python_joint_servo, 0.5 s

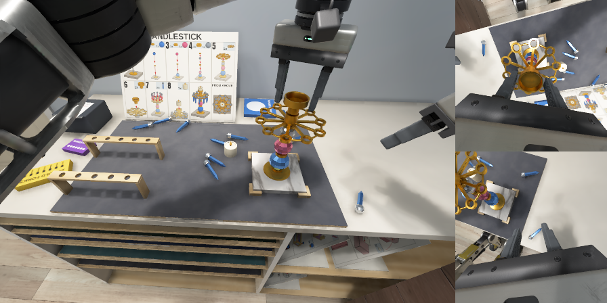R joints 126 81 -110 122 -81 76 10, 408 -296 190, 36 23 -90, 52 -85 0, 42. L joints 110 -12 -88 50 -74 101 -141, 458 -107 235, 0 0 -100, 42 91 0, 54. Torso joints 334. Base. Head 3 44. Camera 122 5 411, 72 4 -69, 6 -100 0
right.servo_j([2.205, 1.413, -1.920, 2.125, -1.411, 1.322, 0.168])
right.gripper.move(0.042)
left.servo_j([1.914, -0.215, -1.533, 0.877, -1.284, 1.756, -2.453])
left.gripper.move(0.054)
torso.move(0.334)
base.move(0.000, 0.000, 0.000)
head.move(0.058, 0.766)

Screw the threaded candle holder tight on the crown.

right.servo_j([2.204, 1.414, -1.921, 2.125, -1.412, 1.320, 0.168])
left.servo_j([1.960, -0.213, -1.620, 0.880, -1.190, 1.710, -1.314])
